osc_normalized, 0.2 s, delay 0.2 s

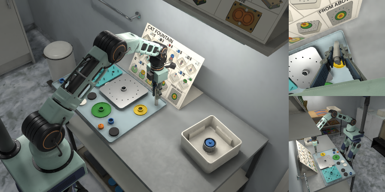R 637 82 85, 0 0 -100, -13 -99 0, 18. Base. Camera -137 -694 1205, 46 52 -72, 74 -67 -1

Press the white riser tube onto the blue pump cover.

[0.003, -0.044, 0.144, 0.000, 0.000, 0.000, 0.86, 0.000, 0.000, 0.000]
